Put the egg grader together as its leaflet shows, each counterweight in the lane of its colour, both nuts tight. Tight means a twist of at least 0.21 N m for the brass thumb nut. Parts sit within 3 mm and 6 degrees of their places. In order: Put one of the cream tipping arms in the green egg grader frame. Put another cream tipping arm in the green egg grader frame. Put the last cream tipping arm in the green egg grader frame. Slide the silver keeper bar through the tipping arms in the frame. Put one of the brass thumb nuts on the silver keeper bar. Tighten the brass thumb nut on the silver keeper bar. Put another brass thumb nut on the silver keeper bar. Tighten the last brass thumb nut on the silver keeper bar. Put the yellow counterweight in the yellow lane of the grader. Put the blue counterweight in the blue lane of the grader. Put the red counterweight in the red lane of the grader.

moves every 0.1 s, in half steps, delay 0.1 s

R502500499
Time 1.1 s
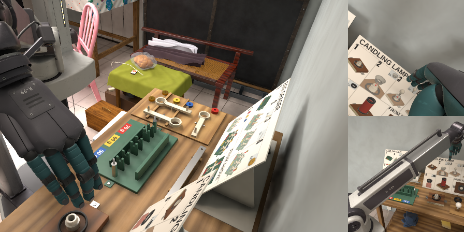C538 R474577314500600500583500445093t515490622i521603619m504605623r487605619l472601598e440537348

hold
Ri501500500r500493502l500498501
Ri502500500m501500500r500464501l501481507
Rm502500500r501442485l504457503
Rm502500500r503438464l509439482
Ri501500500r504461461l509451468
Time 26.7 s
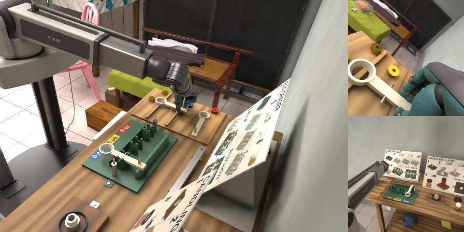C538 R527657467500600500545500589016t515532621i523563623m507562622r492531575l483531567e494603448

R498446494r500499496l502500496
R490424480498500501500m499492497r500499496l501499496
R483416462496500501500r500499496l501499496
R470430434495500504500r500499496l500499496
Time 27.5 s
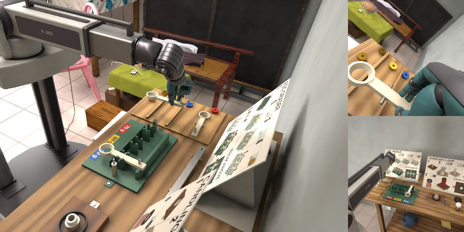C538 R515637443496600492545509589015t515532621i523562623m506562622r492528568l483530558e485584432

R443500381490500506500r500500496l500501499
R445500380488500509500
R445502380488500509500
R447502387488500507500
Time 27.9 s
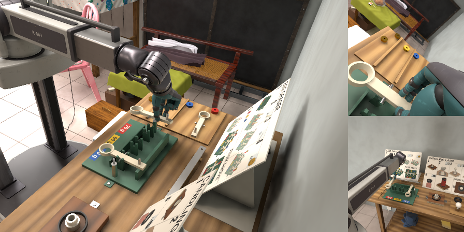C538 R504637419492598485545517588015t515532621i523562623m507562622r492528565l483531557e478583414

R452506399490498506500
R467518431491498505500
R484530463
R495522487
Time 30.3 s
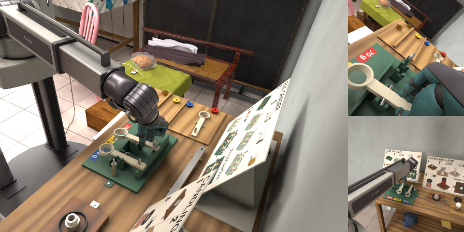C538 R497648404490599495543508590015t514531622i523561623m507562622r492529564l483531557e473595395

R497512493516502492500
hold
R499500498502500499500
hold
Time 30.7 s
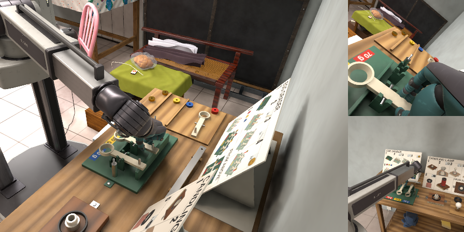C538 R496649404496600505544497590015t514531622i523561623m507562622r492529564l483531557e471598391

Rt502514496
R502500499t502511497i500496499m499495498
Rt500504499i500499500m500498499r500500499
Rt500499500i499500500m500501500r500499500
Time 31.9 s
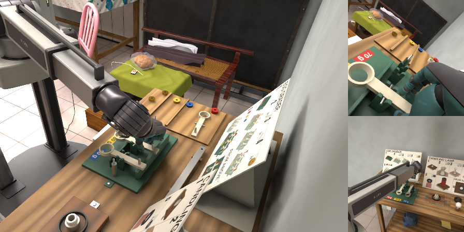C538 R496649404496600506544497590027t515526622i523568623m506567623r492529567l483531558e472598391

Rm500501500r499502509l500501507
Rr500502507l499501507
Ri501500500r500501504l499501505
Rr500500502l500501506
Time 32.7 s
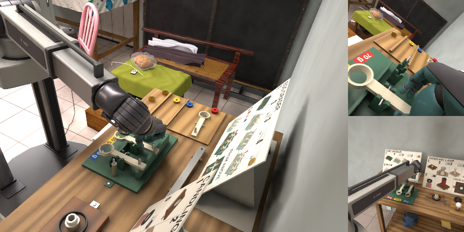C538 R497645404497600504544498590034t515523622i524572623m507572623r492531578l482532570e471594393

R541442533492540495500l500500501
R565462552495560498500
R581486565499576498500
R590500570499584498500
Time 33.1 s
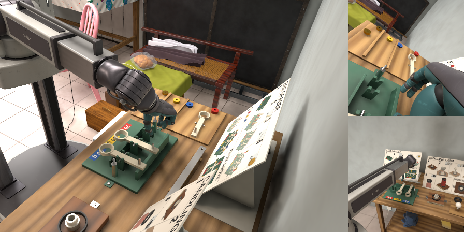C538 R509637414499600500575501566037t515522622i524573623m507573623r492531578l482532570e471586408

R592500571499586498500
R592500571501586497500
R592502571500586496500
R590506570499584496500
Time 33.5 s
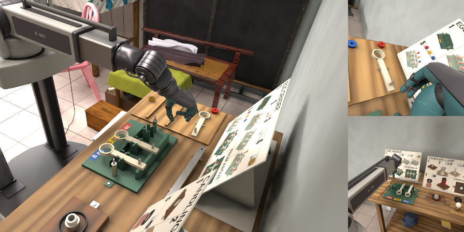C538 R528637429499600500600501510037t515522622i524573623m507573623r492531578l482532570e478586433

R584510568499578498500
R568532553499562498500
R545554534499542496500
R523558515499522498500
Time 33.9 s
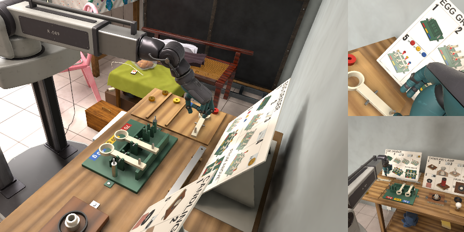C538 R541643440500600500594500466037t515522622i524573623m507573623r492531578l482532570e490591452

R508546503
R502526499
hold
R499500498
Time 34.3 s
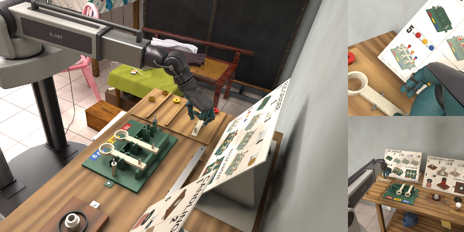C538 R543649441500600500593500462037t515522622i524573623m507573623r492531578l482532570e491597454

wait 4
R499500496
hold
hold
hold
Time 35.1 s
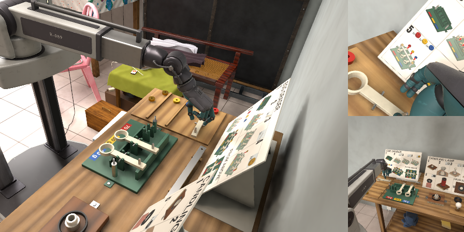C538 R542649441500600500593500462037t515522622i524573623m507573623r492531578l482532570e491597454

R501516497
R499534498
R499542498
R500536500499500498500
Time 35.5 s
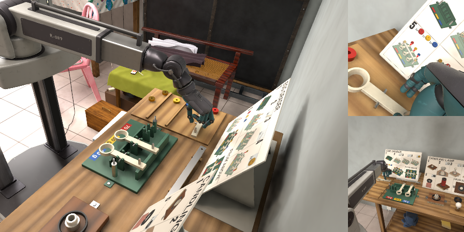C538 R542655441500600500593500462037t515522622i524573623m507573623r492531578l482532570e491601454

R500530500
R499524498
R499514496
hold
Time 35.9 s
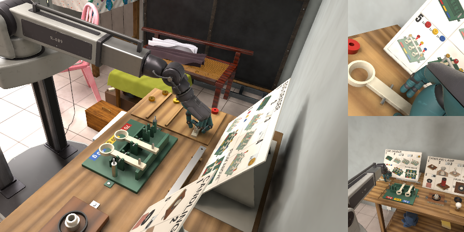C538 R542660441500600500593500462037t515522622i524573623m507573623r492531578l482532570e491605454

hold
R501502497
Rt500502500i500497500m500499500
Rt500505500i500494500m500496500
Ri500494500
Rt500505500i500494500m500496500
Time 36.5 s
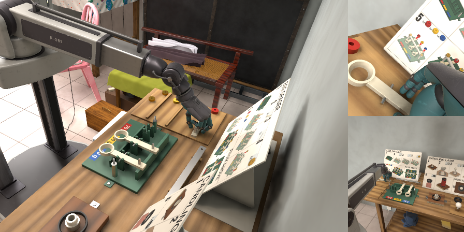C538 R542660441500600500593500462031t515524622i524568623m507570623r492531578l482532570e491605454

Rt500505500i500494500m500496500
Rt500505500i500494499m500496500
Rt500505500i500494499m500496500
Rt500506500m500496500
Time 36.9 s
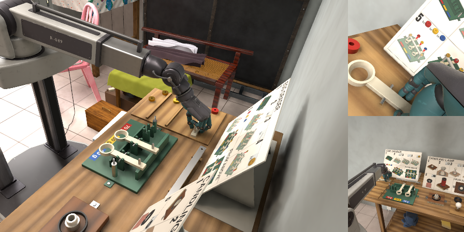C538 R542660441500600500593500462022t515527622i524561622m506566623r492531578l482532570e491605454

Rt500506500m500496501
Rt500502499i500503500m500496500
Rt500501499m500495500
Rm500494499
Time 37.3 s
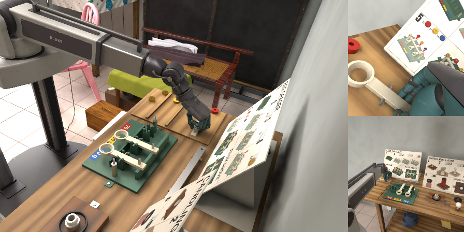C538 R542660441500600500593500462019t515528622i524563622m507561623r492531578l482532570e491605454

Rt500505499m500499499
Rt501511497i499497499m500498498r500500498l501500499
Rt502517495i499494499m499495497r500499496l501499496
Rt502517495i499494499m499492497l502499496
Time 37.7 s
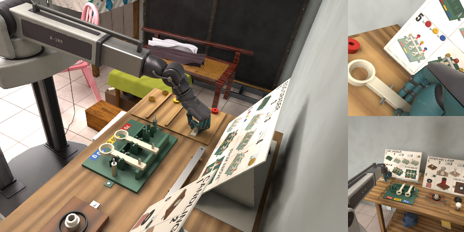C538 R542660441500600500593500462016t515530622i524562622m507561623r492531577l482532569e491605454

R499498498t501514496r500499496l502499496
R499476498r500499496l502500496
R499452496500498500500r500499496l501499496
R491426493498492501500i499494498r500499496l501499496
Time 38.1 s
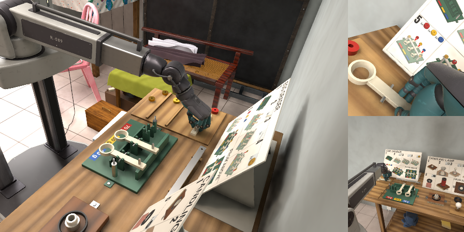C538 R542655441500600500593500463016t515531622i524562623m506561623r492530572l484531563e491601454

R480414488497480503500r500499496l501499496
R464418480495458504500r500499496
R448436471494438507500r500499496
R437462465493428509500r500499496l500501499
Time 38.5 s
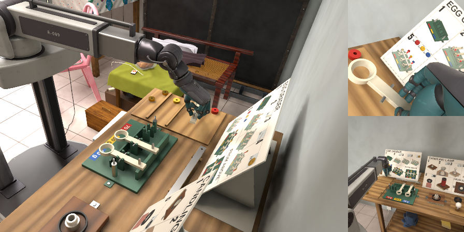C538 R535639437498600496599502489015t515531622i523562622m506561623r492528568l484530559e484588447

R433482462494422511500
R432496462494420513500
R432500462495420515500t500514495r500500497l500501499
R432502462496422517500
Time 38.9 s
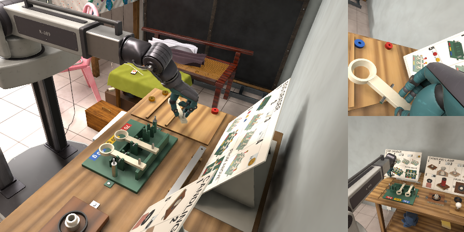C538 R521637430494599488590511543015t515531622i523562622m506561623r492528566l483531558e478584432

R433500462497422519500
R436502463497424519500
R441506465497432519500
R460518475498454516500t500513496m500491496r499501498
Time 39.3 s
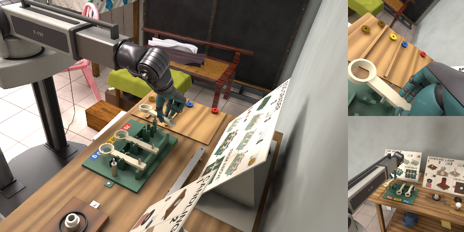C538 R508637422492598480554521582015t515531622i523562622m506561623r492528565l483531557e479582420

R480526486500478511500
R493522494500492506500
R499508498501498502500
hold
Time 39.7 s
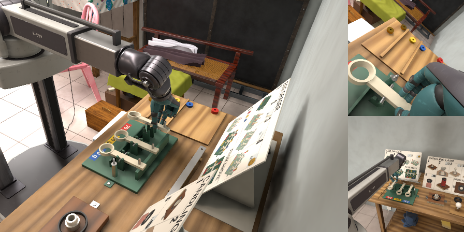C538 R505641420489597479544523587015t515531622i523562622m507561623r492529564l483531556e480585418

hold
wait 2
R499514498501496502500
R500524500501492504500
R500524500501492504500
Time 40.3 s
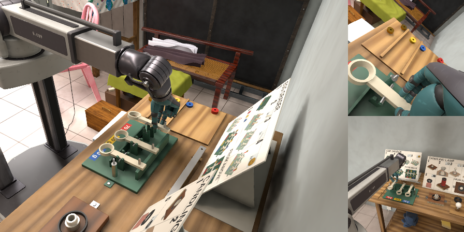C538 R505643421489597479542523588015t515531622i523562622m507561623r492529564l483531556e481587418

R502516499
R500510500
R501506502
R501504502502500499500
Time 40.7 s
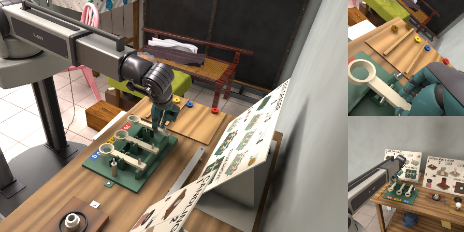C538 R505646421488597480540524589015t515531622i523562622m507561623r492529564l483531556e482590418

R502504499506500498500
R500506496514500492500
R497510493523500489500
R494514490529502487500
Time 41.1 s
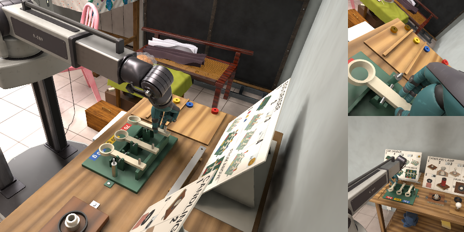C538 R505647421492599486540516590015t514530622i523561622m507561623r492529564l483531556e480592414

R496514489526502485500
R497510493516500492500
hold
hold
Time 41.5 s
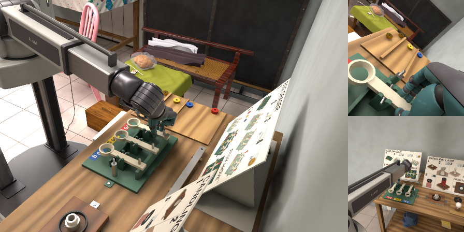C538 R505649421499600501541499591015t514530622i523561622m507561623r492529564l483531556e477597408

hold
Rt501507498i500498500m499496498r500500499
Rt500499500i500499500m500501500r499500500l499500500
Ri500501500r499500500l499500500
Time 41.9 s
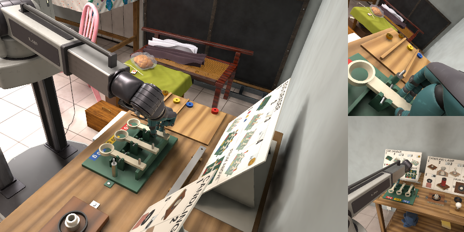C538 R505649420499600501541499591018t515529622i524562622m507562623r492529564l482531556e477597408

Rr500500499l501500500
Rt500499500i500501500m500501500r501500500l501500500
Ri500501500
Rt500497500i500503500m500504500
Rm500503500
Ri500503500m500504500r499500503l500500502
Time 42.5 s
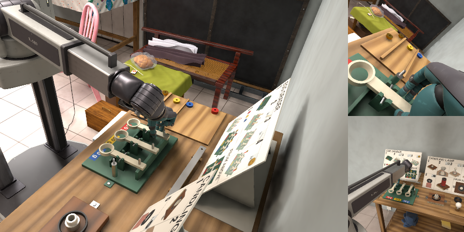C538 R505649420499600501541499591024t514526622i524565622m507565623r492528564l483531556e477597408

Ri500503501m500503500r500499505l500500508
Rt501500500r499501508l500500510
Rl500501510
Rr500501504
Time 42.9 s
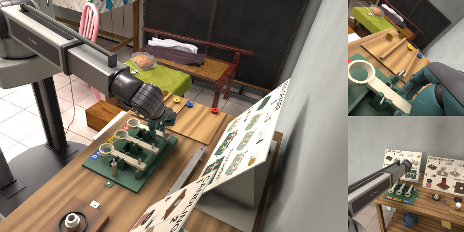C538 R505649420499600501541499591027t515526622i524568623m507568623r492529573l482531565e477597408

Rt500501500r500501503l500501504
Rr500501503
Rl500501502
Rr500501502l500501502
R500502500
hold
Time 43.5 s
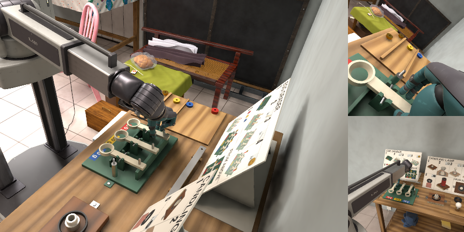C538 R505650421499600501541499591027t515527622i524568623m507568623r492531578l482533569e477597408

Rl500500501
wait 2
R501474497t500497500i500503500m499503500
R504450494499506498500t500494500i500506500m499506500
R515440477497530499500
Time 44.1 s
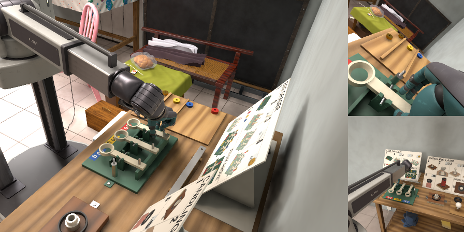C538 R505646420499600501541499591029t515525622i524570623m506570623r492531578l482533570e477593408

R529448459497556499500
R540466444499576498500
R546488437499586498500
R548500432500592500500
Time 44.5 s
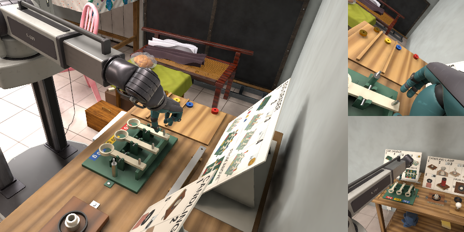C538 R511637412500600500575500566038t515521622i524574623m506574623r492531578l482533570e473586406

R548500432499592498500
R548500432499592498500
R547500434499592498500
R547502439497588499500
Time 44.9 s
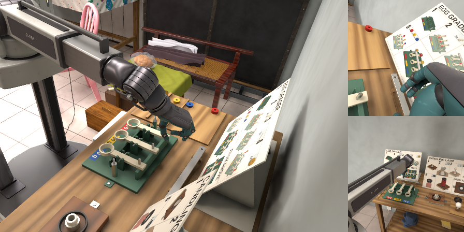C538 R521637398499600501600501506038t515521622i524574623m506574623r492531578l482533570e475586407

R545502444497580499500
R534500455497560497500
R523500470497540497500
R511500485497520499500
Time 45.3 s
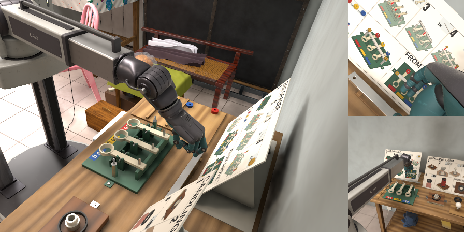C538 R529637388500600501591500458038t515521622i524574623m506574623r492531578l482533570e482586410

R504502494498508501500
hold
hold
R500500500
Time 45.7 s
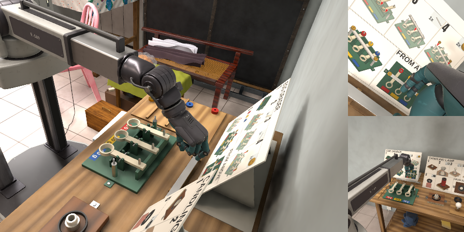C538 R530637386500600500588500452038t515521622i524574623m506574623r492531578l482533570e483587411

Re500502500
hold
hold
Re500500500
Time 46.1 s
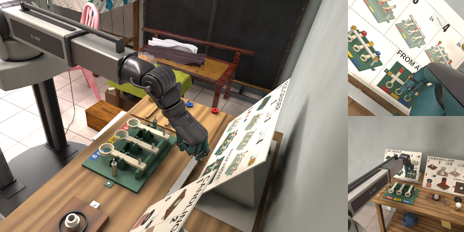C538 R530637387500600500588500452038t515521622i524574623m506574623r492531578l482533570e483587411

Re501504497
Re501504497
Re500502500
R499498498e500502500
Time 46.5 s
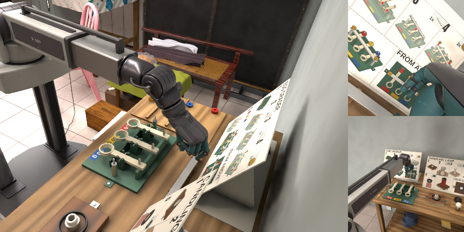C538 R530637387500600500588500452038t515521622i524574623m506574623r492531578l482533570e483587411

Re500504500
Re499504498
Re501506497
Re502506499
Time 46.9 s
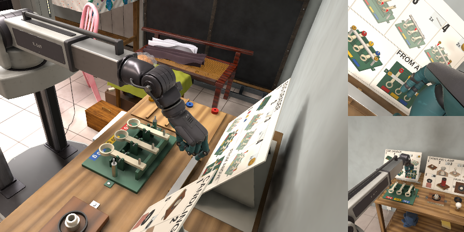C538 R530637387500600500588500452038t515521622i524574623m506574623r492531578l482533570e483588411

Re500506500
Re502506499
Re499506498
Re502506499
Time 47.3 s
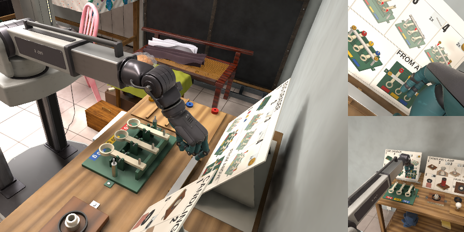C538 R530637387500600500588500452038t515521622i524574623m506574623r492531578l482533570e483590411

Re502506499
Re500504500
Re502506499
Re502506499
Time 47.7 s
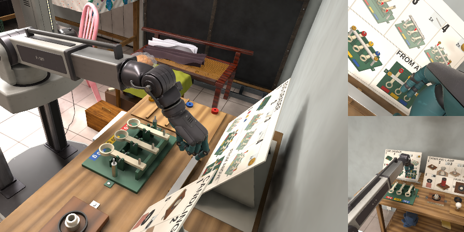C538 R530637387500600500588500452038t515521622i524574623m506574623r492531578l482533570e483591411

Re501506497
Re500506500
Re500506500
Re502506499
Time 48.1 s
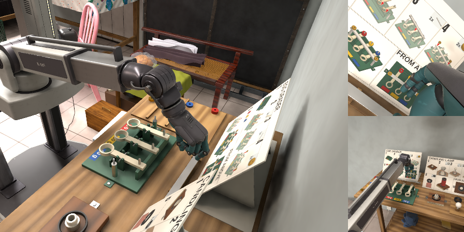C538 R530637387500600500588500452038t515521622i524574623m506574623r492531578l482533570e484592410

Re502506499
Re502506499
R500502500e500508500
Re502508499
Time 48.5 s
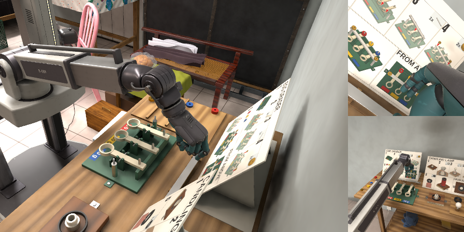C538 R530637387500600500588500452038t515521622i524574623m506574623r492531578l482533570e484594410

Re502508499
Re501506497
Re500506496
R499502498e499504498
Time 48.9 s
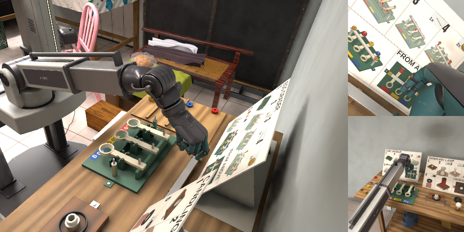C538 R530637387500600500588500452038t515521622i524574623m506574623r492531578l482533570e484595410

Re499504498
Re499504498
Re500502500
Re500502500
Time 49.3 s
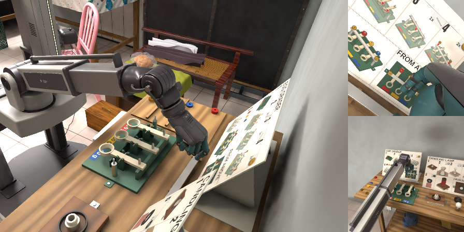C538 R530637387500600500588500452038t515521622i524574623m506574623r492531578l482533570e484595410

hold
hold
hold
hold
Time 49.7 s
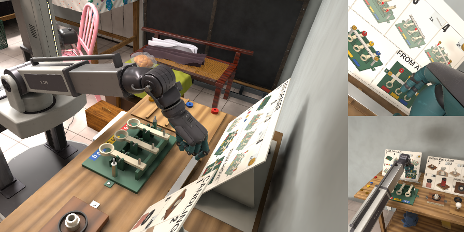C538 R530637387500600500588500452038t515521622i524574623m506574623r492531578l482533570e484595410

R501530497
R501556497
R499564498
R499550498
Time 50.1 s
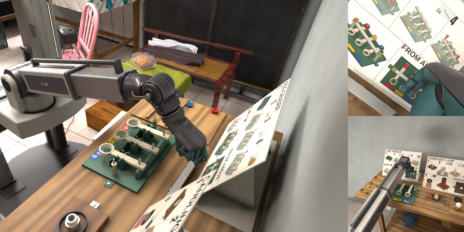C538 R530646387500600500588500452038t515521622i524574623m506574623r492531578l482533570e484603410

R499530498
hold
hold
hold
R502516499500498500500
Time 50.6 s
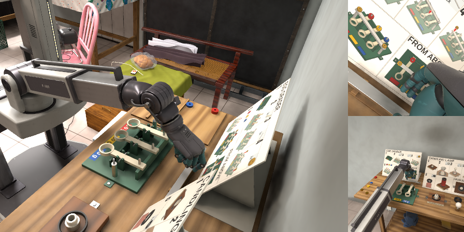C538 R530650386500600500588500452038t515521622i524574623m506574623r492531578l482533570e484606410

R502530499
R499536498
R499532498
R499526498
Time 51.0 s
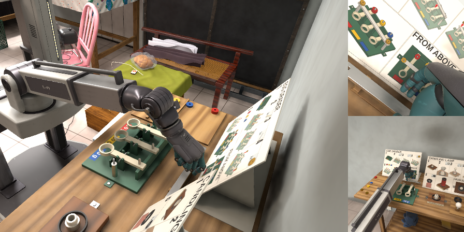C538 R530655387500600500588500453038t515521622i524574623m506574623r492531578l482533570e484612410

R500522500
hold
R499504498
hold
